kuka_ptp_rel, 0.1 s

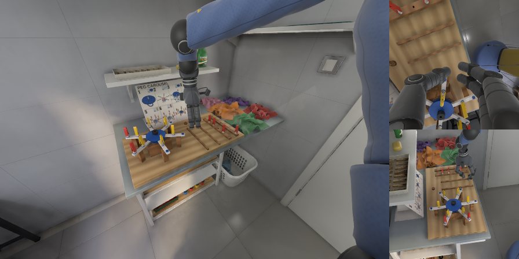R joints 136 24 -124 111 -69 38 -8, 668 -105 177, -8 -7 -99, -100 3 8, 14, tips 0 -19 177, 15 18 178, -15 17 178. Torso joints 483. Base. Head -10 35. Camera 142 -19 516, 81 -14 -58, -17 -99 0

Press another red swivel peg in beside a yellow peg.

PTP_REL {A1 0.07, A2 1.94, A3 -1.63, A4 -0.14, A5 -0.23, A6 -0.86, A7 -1.29}
GRIP(14.1)
